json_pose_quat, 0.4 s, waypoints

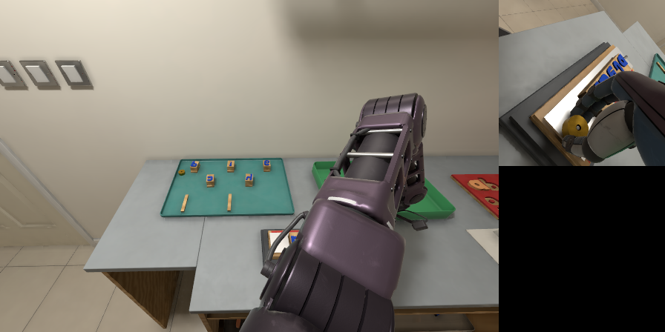R -5 -515 53, -3 -2 -100, 73 68 -4, 21, tips 13 23 104, 20 55 106, 5 56 105, -8 34 48, -18 34 43. Base. Head -59 40. Camera 93 -76 611, 40 -65 -65, -86 -52 0
{"arm": {"position": [-0.005, -0.515, 0.053], "rotation": [0.010, -0.399, -0.917, 0.016], "gripper": 0.021, "thumb": [0.013, 0.023, 0.104], "index": [0.020, 0.055, 0.106], "middle": [0.005, 0.056, 0.105], "ring": [-0.008, 0.034, 0.048], "little": [-0.018, 0.034, 0.043]}, "base": [0.000, 0.000, 0.000], "head": [-1.029, 0.700]}

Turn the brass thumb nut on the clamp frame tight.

{"arm": {"position": [-0.006, -0.516, 0.054], "rotation": [0.017, -0.777, -0.629, 0.012], "gripper": 0.006, "thumb": [0.016, 0.039, 0.099], "index": [0.019, 0.047, 0.103], "middle": [0.005, 0.047, 0.102], "ring": [-0.009, 0.035, 0.047], "little": [-0.018, 0.035, 0.043]}}
